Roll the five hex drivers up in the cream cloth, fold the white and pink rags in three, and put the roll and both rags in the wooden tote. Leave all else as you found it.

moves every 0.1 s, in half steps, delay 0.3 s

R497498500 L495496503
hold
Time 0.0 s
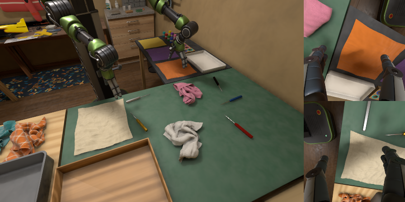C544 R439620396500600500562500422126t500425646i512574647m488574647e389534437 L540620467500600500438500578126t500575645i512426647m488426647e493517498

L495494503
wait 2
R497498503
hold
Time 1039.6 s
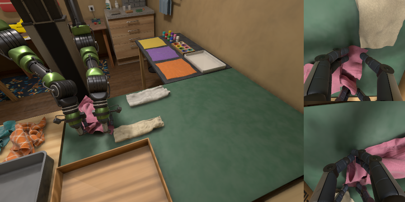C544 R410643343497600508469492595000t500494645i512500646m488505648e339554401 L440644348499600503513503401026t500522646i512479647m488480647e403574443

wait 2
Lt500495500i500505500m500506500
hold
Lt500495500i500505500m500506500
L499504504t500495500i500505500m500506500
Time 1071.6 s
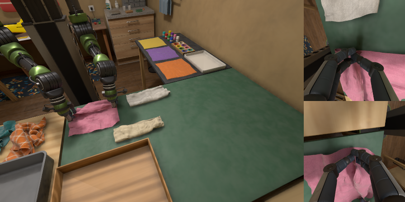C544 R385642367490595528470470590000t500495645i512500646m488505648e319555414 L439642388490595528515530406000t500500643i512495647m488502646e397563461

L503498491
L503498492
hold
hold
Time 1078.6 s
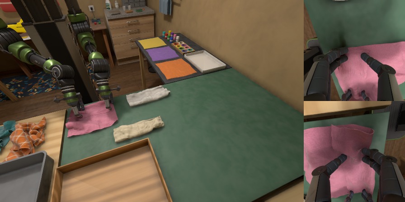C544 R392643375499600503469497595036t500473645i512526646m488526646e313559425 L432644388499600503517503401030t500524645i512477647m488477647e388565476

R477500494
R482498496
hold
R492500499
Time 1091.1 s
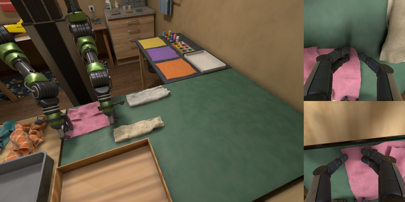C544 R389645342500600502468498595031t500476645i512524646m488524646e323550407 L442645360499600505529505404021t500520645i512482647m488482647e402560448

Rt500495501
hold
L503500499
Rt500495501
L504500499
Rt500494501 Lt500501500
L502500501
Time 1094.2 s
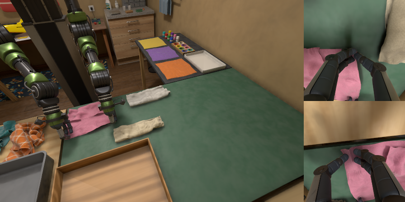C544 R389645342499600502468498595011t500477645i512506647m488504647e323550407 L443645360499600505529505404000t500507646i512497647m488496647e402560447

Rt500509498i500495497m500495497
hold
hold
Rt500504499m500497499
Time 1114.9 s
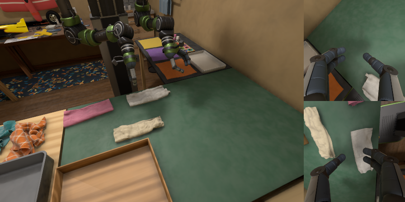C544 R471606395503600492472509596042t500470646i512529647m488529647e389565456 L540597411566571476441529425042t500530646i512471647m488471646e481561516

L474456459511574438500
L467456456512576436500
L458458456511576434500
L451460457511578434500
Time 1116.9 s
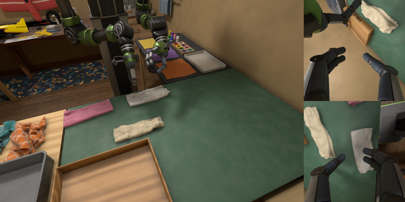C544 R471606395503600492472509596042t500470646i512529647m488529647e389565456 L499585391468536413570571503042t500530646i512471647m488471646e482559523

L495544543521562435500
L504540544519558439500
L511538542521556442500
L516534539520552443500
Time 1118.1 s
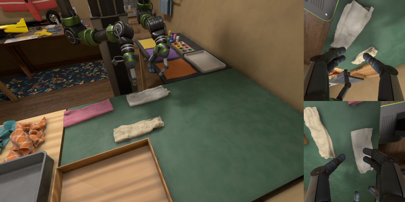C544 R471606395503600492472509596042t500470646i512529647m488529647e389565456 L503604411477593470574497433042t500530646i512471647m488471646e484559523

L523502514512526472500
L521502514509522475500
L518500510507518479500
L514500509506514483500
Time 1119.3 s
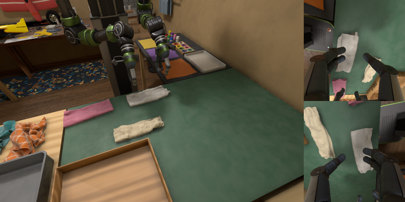C544 R471606395503600492472509596042t500470646i512529647m488529647e389565456 L512606416504599486547486413042t500530646i512471647m488471646e484559524

R497500501
R497506501e500508500 L499506502e498508499
R497522501e500522500 L497520501e500522500
R499540502e500538500 L497540501e500538500
R499556502e500548500 L497556501e500548500
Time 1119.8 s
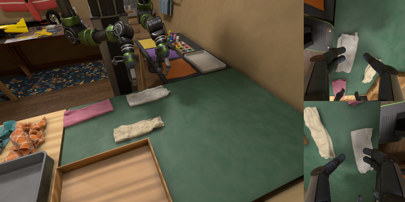C544 R471606395503600492472509596042t500470646i512529647m488529647e389565456 L512606416505599487547486413042t500530646i512471647m488471646e484559524

R499562502e499554502 L499564502e500552500
R499562502e499554502 L499562502e500554500
R499556502e500554500 L499554502e498554499
R497552501e500554500 L499552502e500554500
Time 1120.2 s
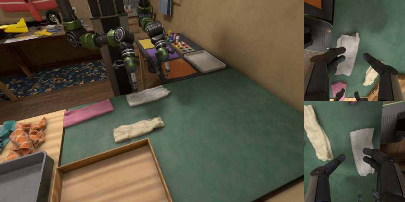C544 R471613395503600492472509596042t500470646i512529647m488529647e389569456 L512613416505599487547486413042t500530646i512471647m488471646e484564524

R497552501e500554500 L499552502e500554500
R497548501e500554500 L499548502e500554500
R499536502e503552499 L497536501e501552498
R499520502 L497520501
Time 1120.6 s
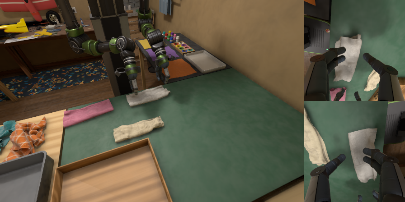C544 R471623395503600492472509596042t500470646i512529647m488529647e389578456 L512623416505599487547486413042t500530646i512471647m488471646e484573524

hold
hold
hold
R497504508t500499500i500501500m500501500 L494504504502502501500t500506500i500494500m500494500
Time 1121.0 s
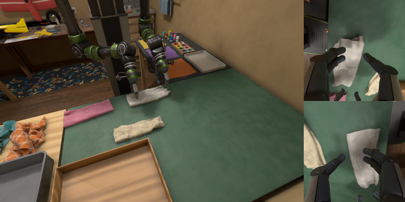C544 R471628395503600492472509596042t500470646i512529647m488529647e389587456 L512628416505599487547486413042t500530646i512471647m488471646e484581524

R495508515 L489508507t500508500i500492500m500492500
R493514525 L483514511502506501500
R491518533498500499500i500501500m500501500 L478518515504506501500
R490520539 L472520518504508501500
R488522540 L471520517504508501500
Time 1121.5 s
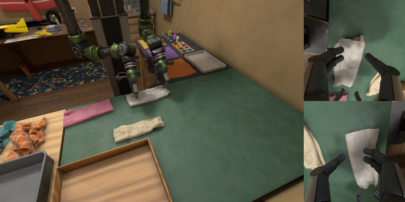C544 R471629396503600492472509596043t500469646i512529647m488529647e388587456 L511629417504599487546487412053t500535646i512466647m488466646e485582524

R490522541 L471522517504508501500
R488522540498500499500 L472522518504508499500
R490522535 L476524515504506499500
R493522527 L481522512504506501500
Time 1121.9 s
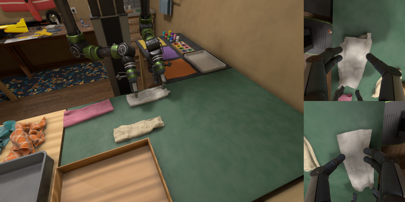C544 R470633402503600491472510595044t500469646i512530647m488530647e384587458 L507633420503599489543489410057t500538646i512464646m488463646e486581526

R496522518 L487522506
R497522508 L493520502
R499522504 L498522499500500500500
R500522500 L500522500
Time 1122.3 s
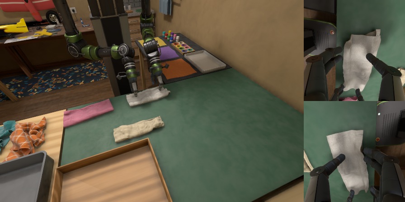C544 R468636408503599490472511595044t500469646i512530647m488530647e381587459 L503636422503600492539491408057t500538646i512464646m488463646e487580528

R500522500 L500522500
R500522500 L498520499
R498522499 L498522499
R498522499 L500520500
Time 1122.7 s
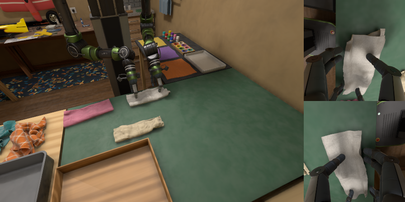C544 R468640408503599490472510595044t500469646i512530647m488530647e380587459 L503640422502600492539492408057t500538646i512464646m488463646e487580528

R498518499 L500518500
R500512500 L500514500
R500508500
hold
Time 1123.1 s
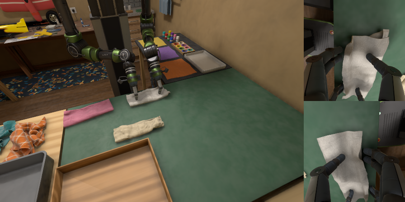C544 R468644408503599490472510595044t500469646i512530647m488530647e380587459 L503644422502600492539492408057t500538646i512464646m488463646e488580528

hold
Li500499501
Ri500501501
Rm500501501 Lm500499501
Rt500505500i500496501m500496501 Lt500495500i500505501m500505501
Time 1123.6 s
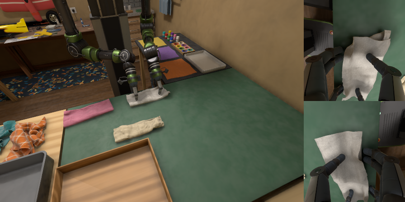C544 R468644408503600491472510595043t500469646i512530646m488529646e380587459 L503644422502600492539492408057t500538646i512464646m488464646e487580527

hold
Rt500505500 Lt500495500i500505500m500505500
R501508498498502499500t500505500i500495500m500495500 Lt500495500i500505500m500505500
Rt500505500i500495500m500494500 Lt500495500i500505500m500505500
Rt500505500i500495500 Lt500495500m500505500
Rt500505500i500495500m500495500 Lt500495500i500505500m500505500
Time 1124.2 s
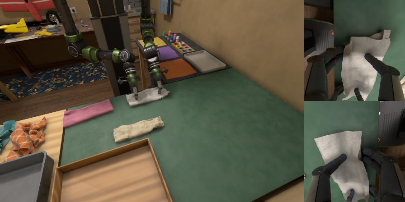C544 R468644408503600491472510595037t500473646i512528647m488528647e381587459 L503644422502600493539492408051t500533646i512465647m488465647e487581527

Rt500505500m500495500 Lt500494500m500505500
Rt500505500m500495500 Lt500495500m500505500
Rt500505500m500495500 Lt500494500i500501500m500505500
Rt500505500i500499500m500495500 Lt500494500m500506500
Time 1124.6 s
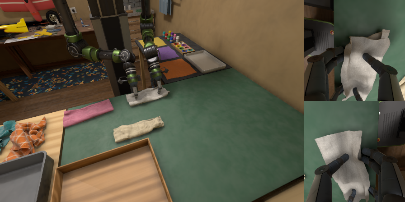C544 R468644408503600491472510596028t500479646i512527647m488523647e381587459 L503644422502600493539492408044t500528646i512466647m488469647e488581527

Rt500505500m500495500 Lt500494500m500505500
Rt500505500m500494500 Lt500494500i500500501m500506500
R499506497t500505500i500501501m500494500 Lt500494500m500506500
Rt500505500m500494500 L500506500t500494500m500506500
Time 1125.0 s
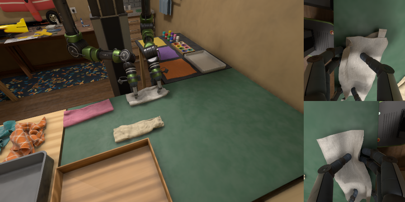C544 R468644408503600491472510596020t500485646i512527646m488518647e381587459 L503644422502600493539492408034t500522646i512465646m488475647e488581527

Rt500506500m500494500 Lt500494500m500506500
Rt500506499m500493499 Lt500494499m500506499
Rt500506499m500493499 Lt500493499m500506499
Rt500505500m500493499 Lt500494499m500506499
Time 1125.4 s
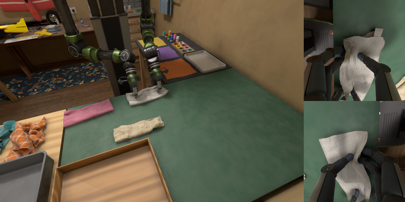C544 R468644408503600491472510596013t500490646i512528646m488513647e381587459 L503644422502600492539492408025t500515646i512464646m488481647e488581527

Rm500492499 Lt500495500m500505500
Rt500504498i500498500m500495498 Lt500495500m500504500
Rt500508496i500494499m500491496 Lt500495500m500505500
Rt500510495i500492499m500489496 Lt500494499m500506499
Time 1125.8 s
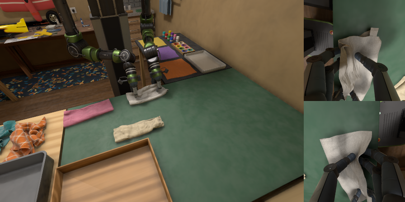C544 R468644408503599490472510596007t500495646i512528646m488510648e381587459 L503644422502600492539492408016t500508645i512464646m488487646e488581527

Rm500489496 Lt500498499m500506499
Lt500498499m500502499
Lt500494498i500503500m500505498
Lt500491496i500506499m500507497
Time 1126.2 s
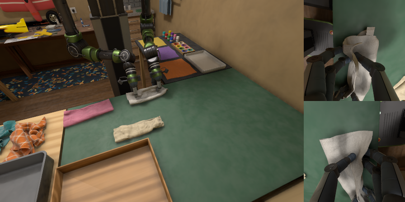C544 R468644408503599490472510595004t500496646i512524646m488510648e380587459 L503644422502600492539492408012t500506646i512464647m488489647e488581527

Lt500490495i500507499m500508497
hold
hold
hold
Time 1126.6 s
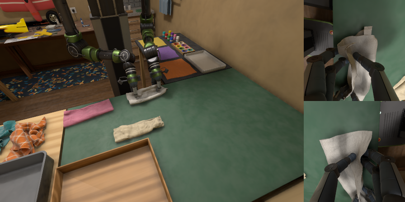C544 R468644408504599490472511595002t500496646i512522646m488510648e380587459 L503644422502600492539492408009t500504646i512466646m488489647e488581527

hold
Lm500509497
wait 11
Rt500515492i500493498m500484493 Lt500486493i500506499m500514494
Rt500523486i500486495m500477489 Lt500478487i500514497m500520491
Rt500527483i500484494m500474487 Lt500475484i500517496m500524489
Rt500526483 Lt500475484m500525488
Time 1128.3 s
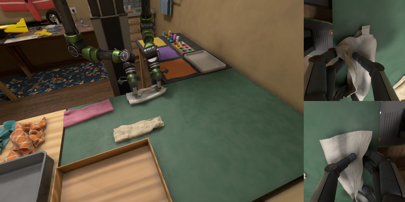C544 R468644408504599490472511595002t500496646i512522646m488510648e380587459 L503644421502600492539491408006t500503645i512470646m488489647e487580527

Li500510497m500526488
Li500509497
Rt500526483
hold
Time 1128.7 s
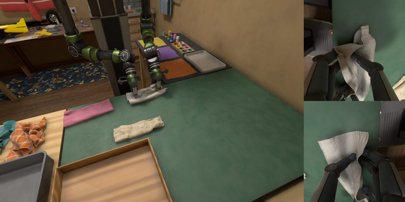C544 R468644408504599490472511595000t500497645i512518644m488510648e380587459 L503644421502600491539491408000t500499644i512480644m488488647e487580527

hold
R498504499 L499504502
R498502499 L499500502
R498498499 L500496500
R498492499 L500492500m500527487
R499488497m500473486 L500488500
R499484497 L501484498m500528487
R501482498m500472486 L501482498
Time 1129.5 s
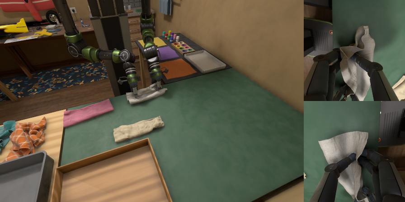C544 R468644408504599490472511595000t500498645i512517644m488510648e380587459 L503644421502600492539492408000t500498643i512481644m488488648e488580527

R501480498 L501482496i500508498
R501480496 L501482496
R501482496 L501480496
R499484496 L501482498
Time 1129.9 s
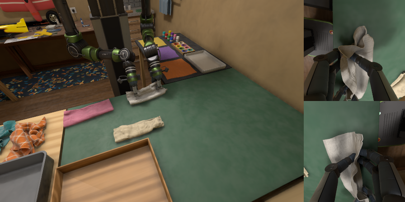C544 R468642407503599490472511596000t500499644i512517644m488511649e380587459 L503642421502600492539492408000t500497643i512482644m488488648e488581527

R499488497 L501486498i500508497
hold
R500496500
hold
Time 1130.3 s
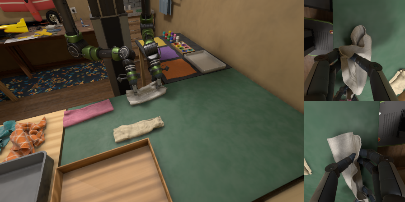C544 R469639407503599490472511596000t500499644i512517644m488511649e381587459 L503639420502600492539492408000t500497643i512482644m488488648e487581527

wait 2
R500494500 L501494498
R501488496 L501488496498500499500
R501478492498502499500 L503478491496500499500
R502474488 L502472488496498499500
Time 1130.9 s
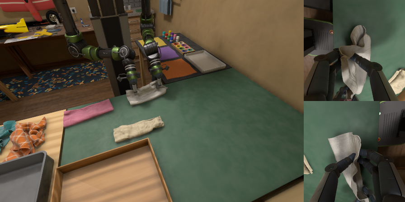C544 R469638406503599490472511596000t500499644i512517644m488511649e381587459 L504638420502600492539492408000t500497643i512482644m488488648e487581526

R503470486496504499500 L503468484496498499500
R505468485 L503468484496498499500
R505466485496504499500 L505466485494498498500
R505466485 L505466485
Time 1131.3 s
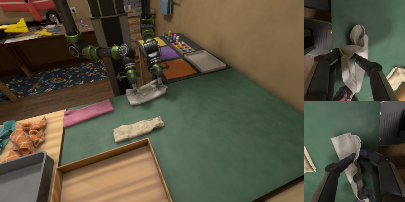C544 R469635405503599489473511596000t500499644i512517644m488511649e382587459 L504635418503599490539490409000t500497643i512482644m488488648e487581526

R504464482496502499500 L506464483496500499500
R504460482 L505460480496500499500
R505454480 L505456479
R505450479498502499500 L506452477
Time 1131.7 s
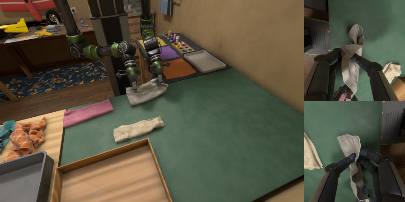C544 R470630402504599488475513596000t500499644i512517644m488511649e384587458 L505629415504599488540487409000t500497643i512482644m488488648e487582524

R505448479 L507448475498500499500
R504448478496500499500 L506448477498500499500
R504448478 L507446475496500499500
R505448479496500499500 L506448477
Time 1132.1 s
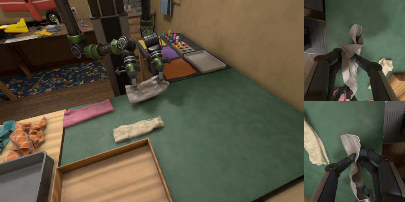C544 R471622399504599486476514596000t500499644i512517644m488511649e386587457 L506622412504599486540486410000t500497643i512482644m488488648e488583521

R505448479 L507448475496500499500
R505450479 L506450477
R505456480498500499500 L505456479
R503464486 L503464484
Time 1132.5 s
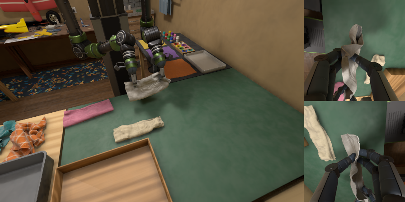C544 R472614395505599485476516596000t500499644i512517644m488511649e390587455 L508614407504599485540484410000t500497643i512482644m488488648e488584515

R501476492498500499500 L501476492
hold
hold
hold
